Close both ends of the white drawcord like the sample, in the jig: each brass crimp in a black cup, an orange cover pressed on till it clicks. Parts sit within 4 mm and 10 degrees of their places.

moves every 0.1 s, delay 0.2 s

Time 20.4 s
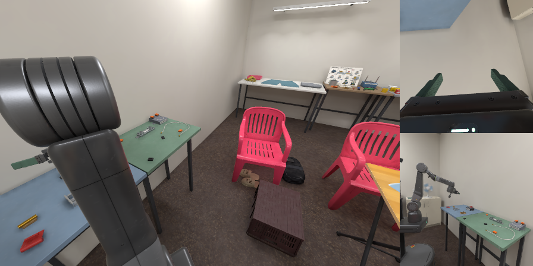C532 R356590344405520478517473405110e456522294

hold
B503497504
B510490516
R501500501 B520480532
B529471546
B537465557
B542461565
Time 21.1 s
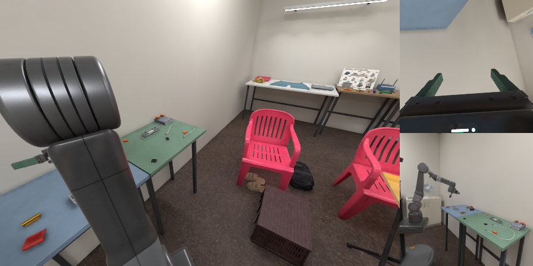C531 R356590344405520478516473405110e457522293

B545459568
B544459568
B541462563
B535467555
B527474543
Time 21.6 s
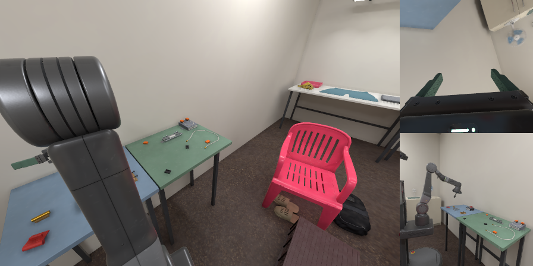C532 R356590344405520478517473405110e456522292

B518482529
B508492514
hold
hold
hold
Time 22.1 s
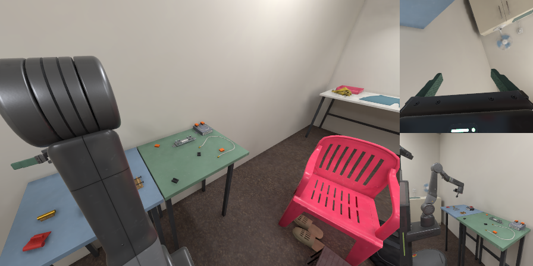C532 R356590344405520478517473405110e456522294

hold
hold
hold
R507500502501500497460
R516501504503500493460
R527502507505499487460
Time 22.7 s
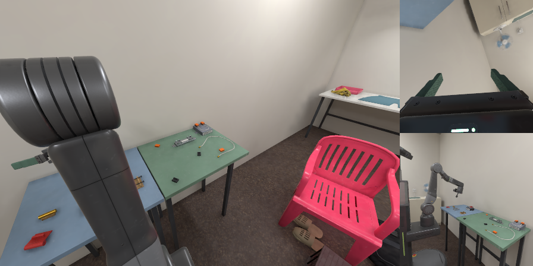C532 R356590344405520478517473405110e456522295

R537504511507499481460
R545504513508499478460
R549505514509498476464
R550506515509498475500
R549506516509498474500
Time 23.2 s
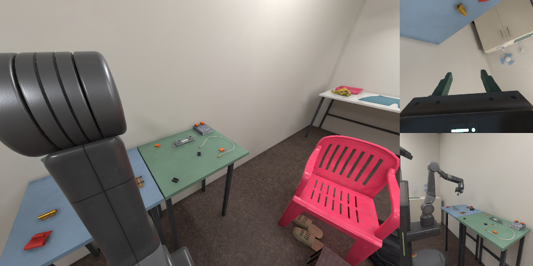C532 R372592349414546480511478403053e463521287

R550506515508497474500
R550507515508497474500
R551507515508497474500
R551507515508497474500
R551507515507496474500
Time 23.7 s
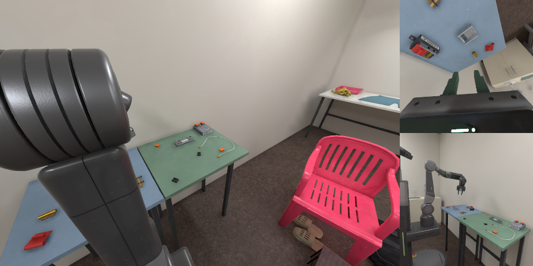C532 R399595357446583487508489401034e466520282

R551507515506496474500
R554507515506497475500
R556507515506497477500
R550504513505497480500
R540502510503497484500
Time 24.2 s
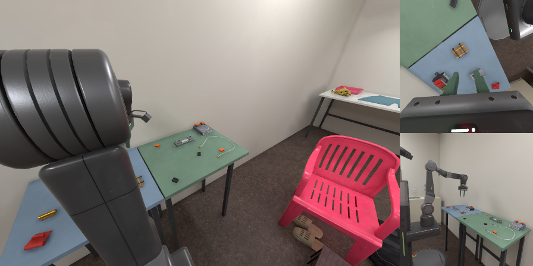C532 R428599366489599496511498401034e466520283

R526502506502498489500
R515501504501499492500
R507500502
hold
R501500499
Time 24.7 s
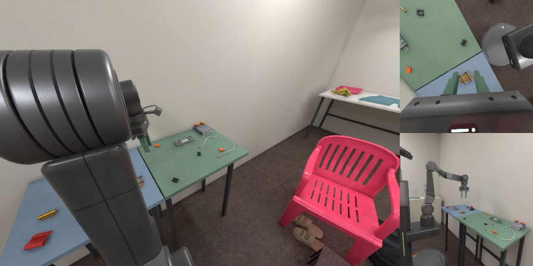C532 R446600371515599502515500401034e465520285

hold
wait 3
R500500498
hold
hold
hold
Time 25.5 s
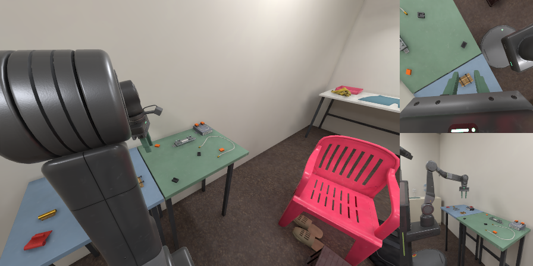C532 R447600371516599502515499401034e465520285

R504505501501503498500
R509513501501506497500
R515524502501511494500
R520533504500515491500
R523540505499518490500
R525543505499520490500
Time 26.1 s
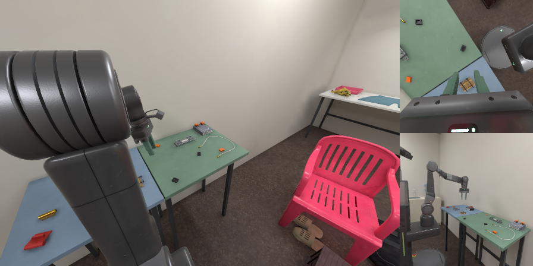C532 R450606371521598501506500400034e464521287

R525542504499519489500
R524539504498518490500
R520532503498515492500
R515526503498512494500
R510517501499508495500
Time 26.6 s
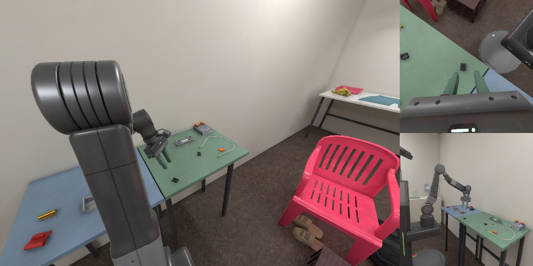C532 R464628374538592488471499404034e457525305

R507510501500505497500
R503504499500502499500
R501501499
hold
hold
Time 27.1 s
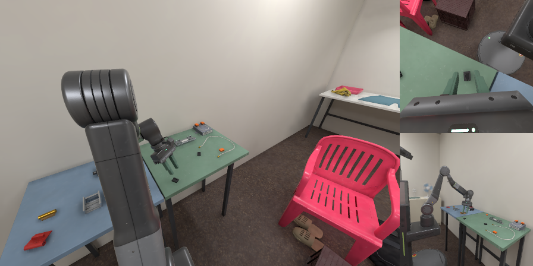C532 R469637375542588480457500410034e455529315

R500507499
R500516500
R500522500
R499525500
R499522500
R500516500
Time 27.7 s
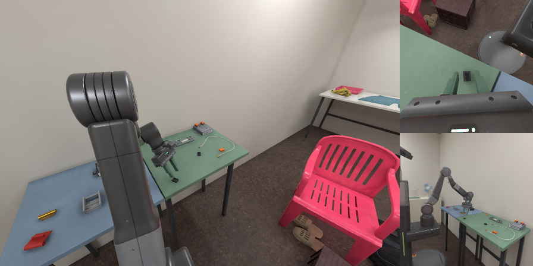C532 R469643375543588480458500409034e453530319

R501511499
R500509499
R500505499
hold
hold
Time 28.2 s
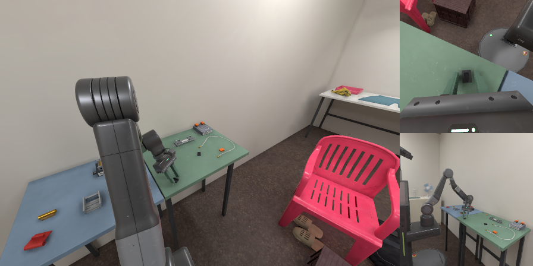C532 R469652375543588480458500409034e451534324

R500499499500500500483
hold
hold
hold
hold
hold
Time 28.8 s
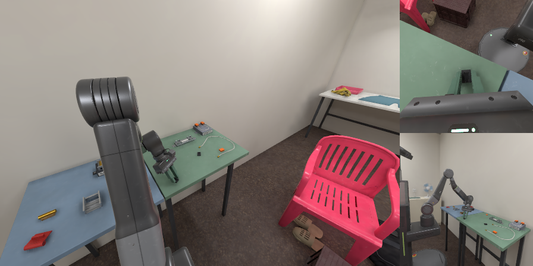C532 R469653375543588480458500409021e451534325

R500490500500499500495
R500480502500497501500
R501474509499491505500
R501475519497484508500
R500482529496476511500
R499491537496468513500
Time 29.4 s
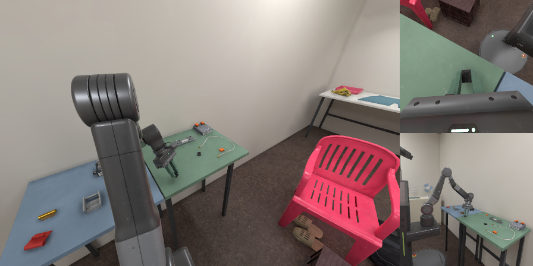C532 R469644379540590483467497406021e453531321

R499497540497464514500
R499500541498463513500
R498500541499463512500
R498500540501462511500
R497500539503462509500
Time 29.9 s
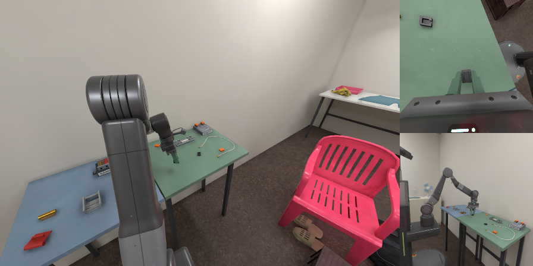C532 R468641399524597497530489405021e457532324

R496499539504462508500
R496499539506462507500
R497499539507461506500
R497499539509462504500
R495498539510462503500
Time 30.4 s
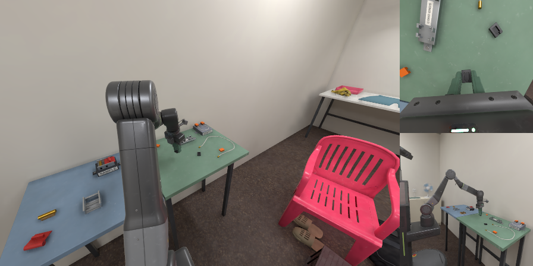C532 R466641422504599513585504448021e460537332

R495498537512462502500
R495498536513463501500
R496498535514465499500
R496499532514468498500
R497501526513473498500
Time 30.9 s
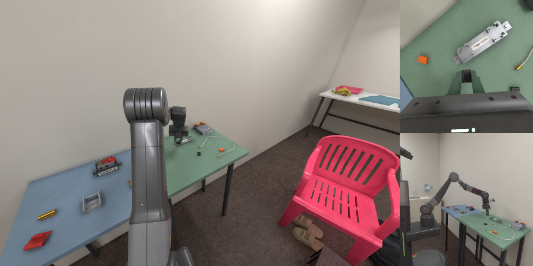C532 R464641443485594529598511517021e464543342

R498502520511479498500
R498504513507486499500
R499505507504492499500
hold
R499500499501499500500
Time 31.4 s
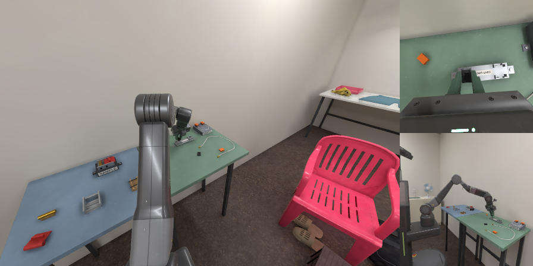C532 R463643455474589538583501555021e466549349

hold
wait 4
R499498498
hold
hold
R500499499
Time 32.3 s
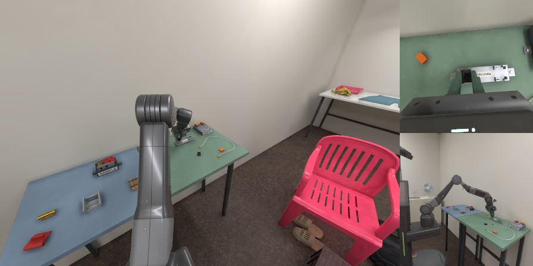C532 R462643455473588539582500557021e467550349

hold
R500501499
R499505499
R498508499
R498508499
R500507499
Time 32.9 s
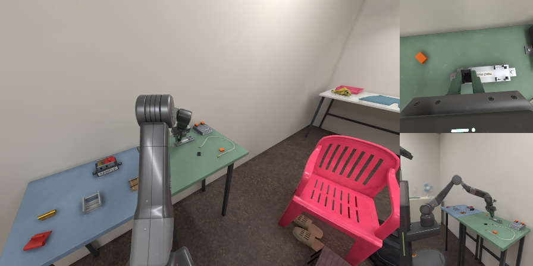C532 R462645455473588539582500557021e466550350

R500506499
R500506499
hold
hold
hold
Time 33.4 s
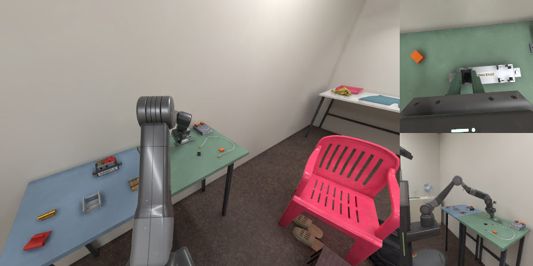C532 R462649455473588538582500557021e466551351

R500499499500500500513
hold
hold
hold
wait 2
R499494499
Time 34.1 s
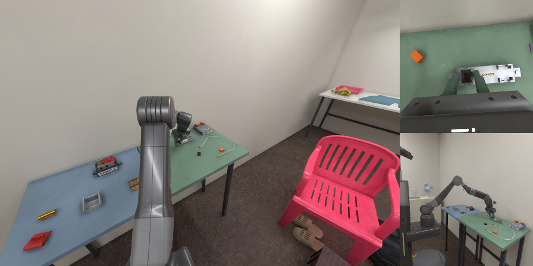C532 R462649455473588538582500557034e466552351

R500486498500501500500
R507480493501504501500
R518479485503508501500
R530480477505514502500
R539484469506519503500
R545489465507522503500
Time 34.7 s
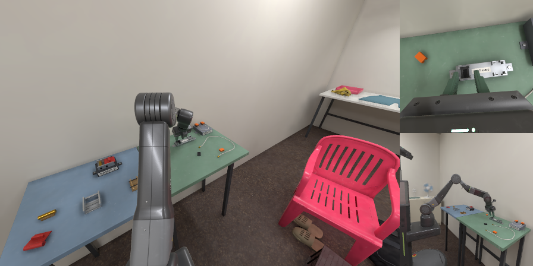C532 R466642452475587542586500552034e468547346

R546491464508522502500
R542493467507520501500
R536494472506517501500
R526495479504513500500
R517496485503509500500
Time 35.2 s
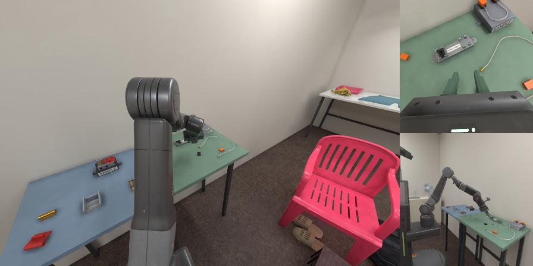C532 R489636435490580560599500516034e474534328

R509498492501505500500
hold
R500500499
hold
hold
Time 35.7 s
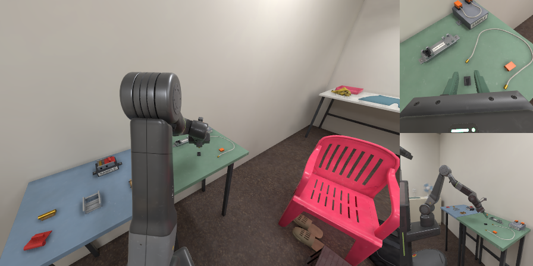C532 R498635429499577564600500501034e475531322

R500507499
R499517499
R499525499
R499528499
R499524499501501500500
R499518498
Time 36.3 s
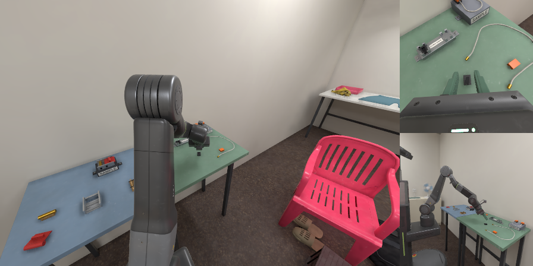C532 R497640429499577564600500501034e475533326

R499513498
R500509499
R500505499
hold
hold
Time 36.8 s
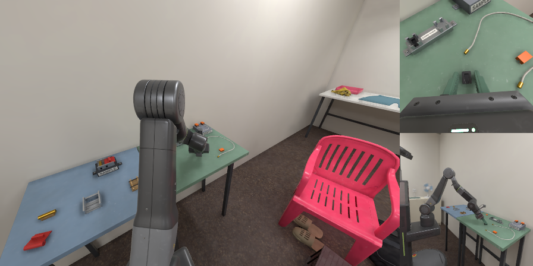C532 R497651428499576564600500500034e476537332

R500498499500500500483
hold
hold
R499499499
hold
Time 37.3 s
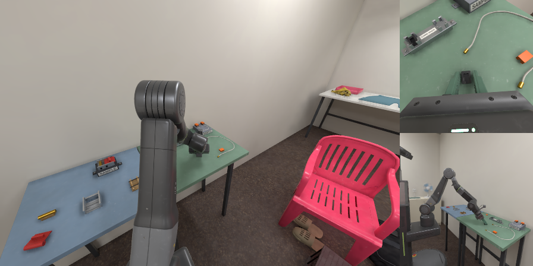C532 R497652428499577564600500501021e476537333

hold
R500499499500500500494
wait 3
R499489500500499500500
R497479503500498500500
R493473514500493500500
R487474527500488500500
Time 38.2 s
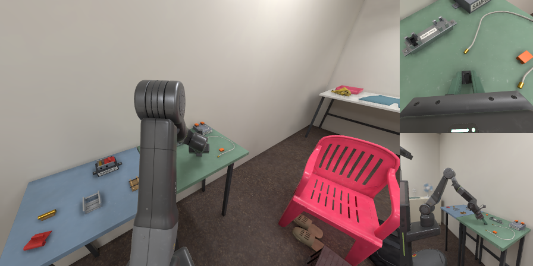C532 R497650429499577564600500501021e476536332

R482482540500483500500
R478490549500479500500
R477496552501477500500
R478499550501477500500
R481502542501481500500
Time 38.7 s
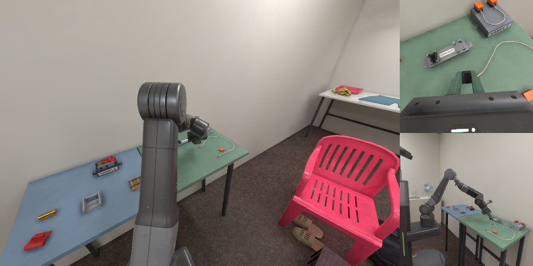C532 R490640446484577561597500526021e477540337

R484503533501485501500
R489504521501490501500
R495506511500494500500
R498503504
hold
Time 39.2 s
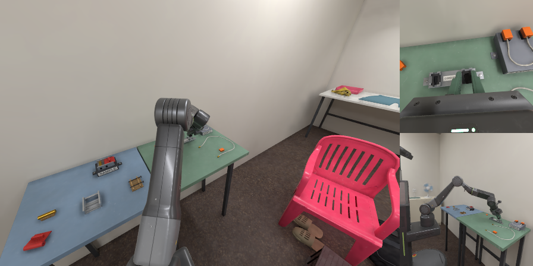C532 R481641466464577554584500555021e479555354

R499499499
hold
hold
hold
R500504499
R500508499
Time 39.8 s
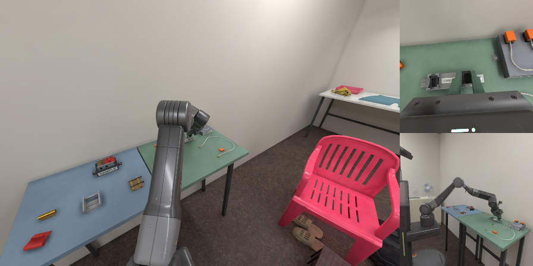C532 R480643468464577553582500557021e479556355

R500509500
R500507500
R499506499
R500508499
R499503499
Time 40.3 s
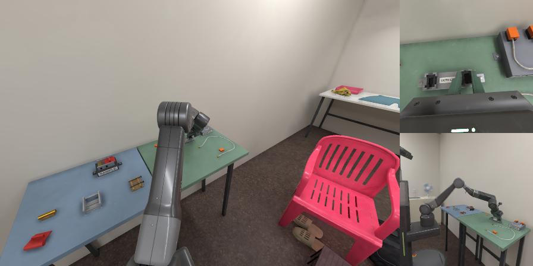C532 R480646468464577553582500557021e479558357

R500500499
hold
hold
R500499499501500500513
hold
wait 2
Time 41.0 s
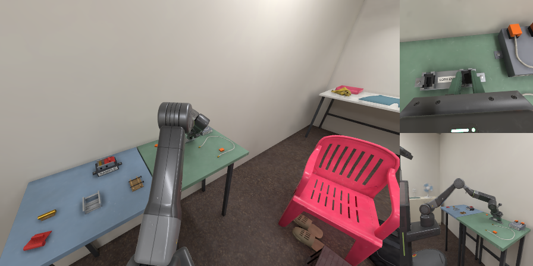C532 R480648468463576553582500557021e479559357

hold
hold
R499494499
R499486498
R502481496497505498487
R506481493491512495500
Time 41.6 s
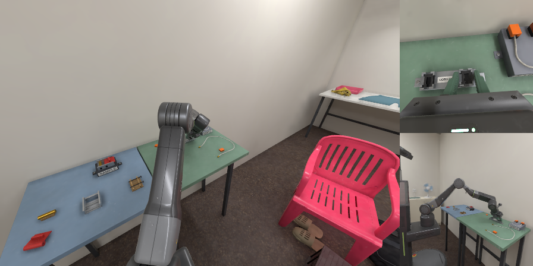C532 R480648468464576553582500557034e479558357

R509486489485520493500
R513493485480527492500
R517497482476531492500
R518500481474532494500
R517502478474532498500
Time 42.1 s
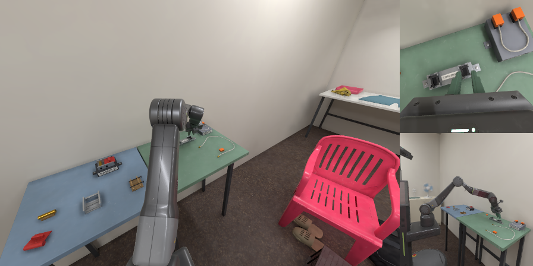C532 R484640464484589543595501532021e474554354

R516502472474532501500
R514501469474532504500
R511501469474532508500
R510502474477529510500
R509505481482524510500
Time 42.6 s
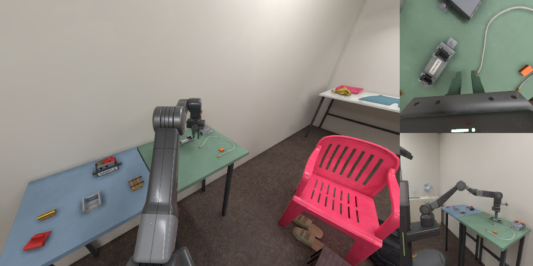C532 R493641451499600499596500472021e474565363

R506508488487517508500
R503510493493510505500
R501508496497504502500
R500503497499501501500
hold
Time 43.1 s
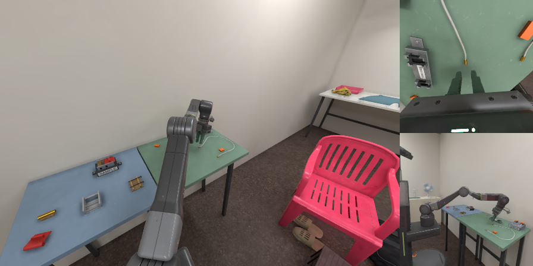C532 R497645443479594474578500437021e482577369

hold
hold
R499505500
R499510501500501500500
R499512501
R500511500
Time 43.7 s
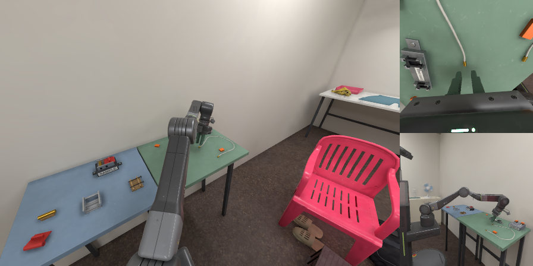C532 R497646443478594473577500436021e482579370

R500509499
R500507499
hold
hold
R499499499501500500486
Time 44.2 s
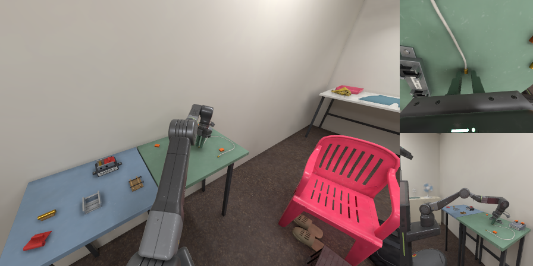C532 R497653443478594473577500436021e482581371

hold
R500499498
hold
hold
hold
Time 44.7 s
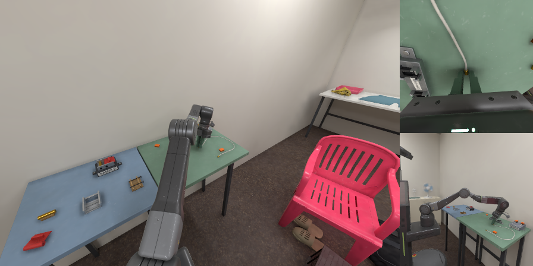C532 R497653443478594474577500436013e482580371

R499499499500500500497
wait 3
R500489499500501499500
R499479500500503499500
R495473503501510498500
R492473507502518496500
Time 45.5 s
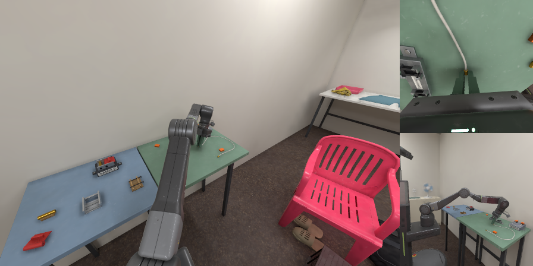C532 R497650443478594474576499435008e482580371

R489479512502527494500
R487487515503534493500
R486495516503538494500
R487498516503539496500
R487499517504538498500
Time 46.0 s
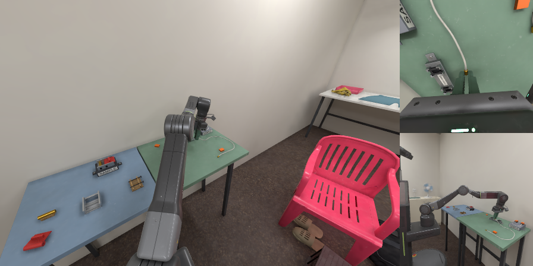C532 R492640450478597488538497408008e480574368

R487499517504538499500
R488498517504539501500
R489499517504539503500
R489499516504537504500
R490499515503536505500
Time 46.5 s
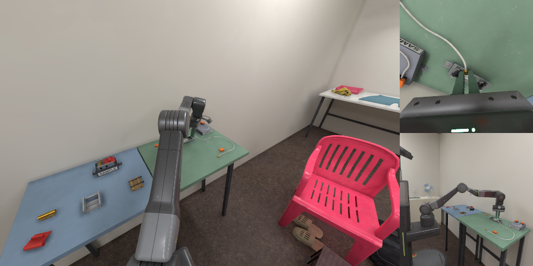C532 R485640460479597510467502406008e476568365

R491501513503531506500
R493503510503525506500
R496504506502517504500
R498505503501509502500
hold
